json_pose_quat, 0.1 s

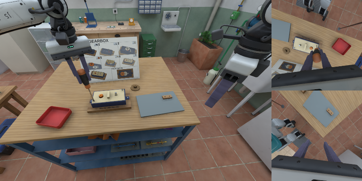R 409 -270 1089, 0 0 -100, 72 -70 0, 64. L 513 247 1080, 0 0 -100, -58 82 0, 29. Camera 151 3 1370, 71 2 -70, 3 -100 0
{"right": {"position": [0.409, -0.270, 1.089], "rotation": [0.001, 0.921, 0.389, 0.000], "gripper": 0.064}, "left": {"position": [0.513, 0.247, 1.080], "rotation": [0.001, -0.302, 0.953, 0.002], "gripper": 0.029}}

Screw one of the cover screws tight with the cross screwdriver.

{"right": {"position": [0.410, -0.270, 1.089], "rotation": [0.001, 0.921, 0.389, -0.001]}, "left": {"position": [0.513, 0.248, 1.077], "rotation": [0.001, -0.050, 0.999, 0.002], "gripper": 0.000}}
